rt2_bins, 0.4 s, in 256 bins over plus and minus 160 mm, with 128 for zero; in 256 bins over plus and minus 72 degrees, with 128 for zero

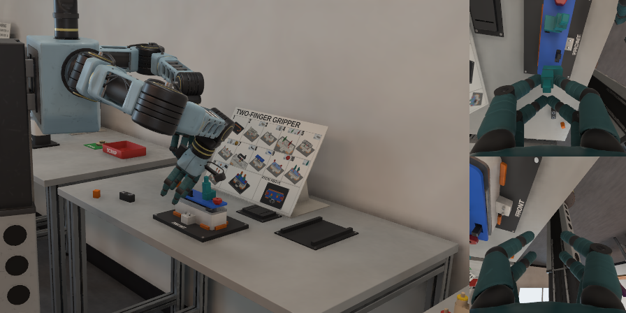R 280 -222 952, -37 34 -86, -67 -74 0, 38, tips 19 -27 131, 19 27 131, -19 27 131, -19 -27 131. L 371 -66 995, -1 2 -100, -91 -42 0, 12, tips 19 14 131, 19 -15 131, -19 -7 128, -19 6 128. Base. Camera -195 -1597 1422, 41 88 -25, 91 -42 4

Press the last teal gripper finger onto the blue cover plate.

0 128 128 128 128 128 128 168 128 128 128 128 128 128 128 128 128 128 128 128 129 125 111 128 128 126 255 128 130 129 128 125 129 128 125 129 128 131 129 128 128 128
